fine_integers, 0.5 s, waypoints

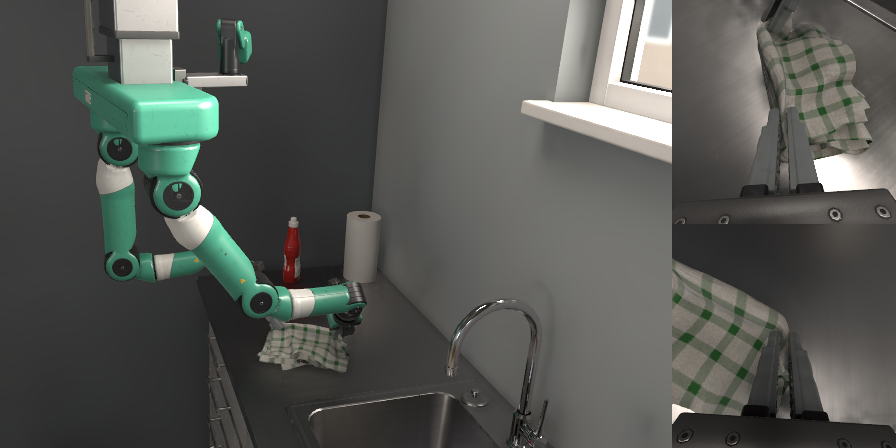R 467 -101 59, 26 60 -76, 96 -24 14, 8. L 351 9 63, 53 -55 -65, -72 -70 1, 6. Base. Camera -408 -1464 927, 50 80 -33, 86 -51 6
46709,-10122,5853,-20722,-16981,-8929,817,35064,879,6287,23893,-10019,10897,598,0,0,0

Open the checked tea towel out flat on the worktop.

50468,-7862,2541,-22677,-17319,-8244,4232,36822,4332,2225,25424,-9679,9873,4188,-2,6,0
